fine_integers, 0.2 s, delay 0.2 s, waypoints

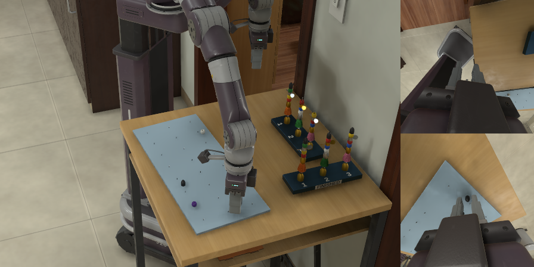R 445 -539 833, 0 0 -100, 30 -95 0, 22. L 256 23 907, -1 1 -100, 48 -88 -1, 26. Camera 889 -1619 1937, -36 71 -60, 89 46 1
44511,-53865,83350,31025,4728,-34,2199,25637,2303,90748,-30379,-7702,110,2645

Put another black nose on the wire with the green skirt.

44639,-53842,82394,30994,4731,6,2199,25673,2391,90729,-30329,-7902,118,2645
